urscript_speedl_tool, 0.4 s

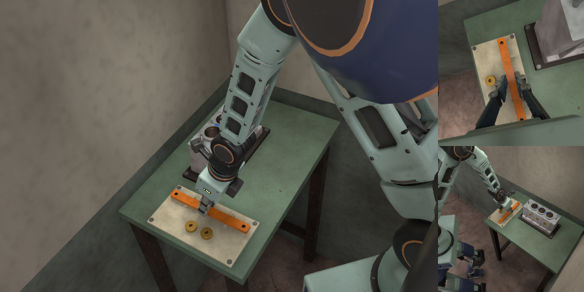R -109 797 591, -29 94 20, 55 0 83, 22. Base. Camera 1643, -7 71 70, 99 10 0

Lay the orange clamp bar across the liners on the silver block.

speedl(in_tool([0.008, 0.001, -0.020, -0.02, 0.00, 0.04]), a=5)
rq_move(240)
set_base([0.000, 0.000, 0.000])
